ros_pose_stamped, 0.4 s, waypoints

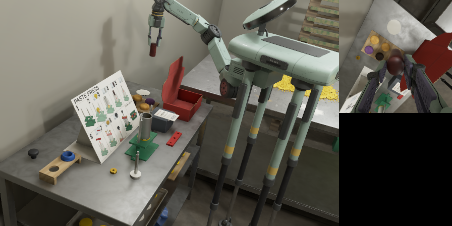R 720 105 1143, 1 0 -100, -59 -81 -1, 35. Base. Camera -482 1451 1654, 53 -71 -46, -75 -65 13
pose: {position: {x: 0.7199, y: 0.1046, z: 1.1425}, orientation: {x: -0.951, y: 0.310, z: -0.002, w: 0.003}}
gripper: {position: 0.0353}
base: {forward: 0.0000, left: 0.0000, turn_left: 0.000}

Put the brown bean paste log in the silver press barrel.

pose: {position: {x: 0.7193, y: 0.1053, z: 1.1432}, orientation: {x: -0.951, y: 0.310, z: -0.003, w: 0.002}}
gripper: {position: 0.0343}
base: {forward: -0.0535, left: 0.0625, turn_left: -0.001}
